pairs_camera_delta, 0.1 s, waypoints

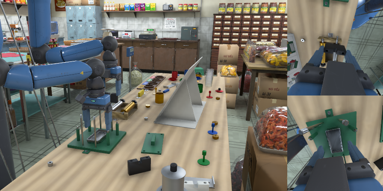R -178 116 982, 0 96 30, 96 8 -28, 79. L -157 -17 1203, -1 96 28, -94 -11 33, 71. Base. Camera 1273, 1 -96 -28

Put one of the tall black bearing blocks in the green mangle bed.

R: position x=+2 y=-67 z=-21 rotation rx=-0.8 ry=-0.1 rz=+0.2 grip=+9 | L: position x=+0 y=+0 z=+1 grip=-6 | base forward=+0 left=-1 turn_left=+0.0
